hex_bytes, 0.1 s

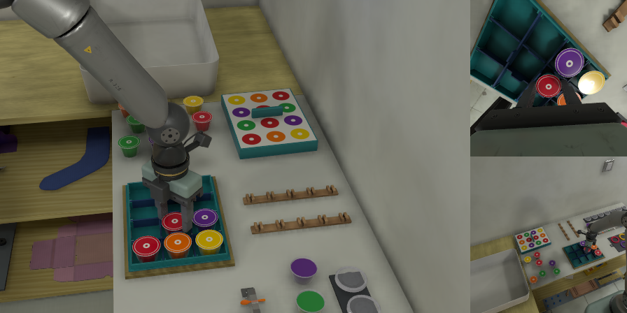R -111 800 856, 0 100 0, 82 0 -58, 51. Camera 843, 1 60 80, 100 -1 0

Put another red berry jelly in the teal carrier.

8008008008008008008BA
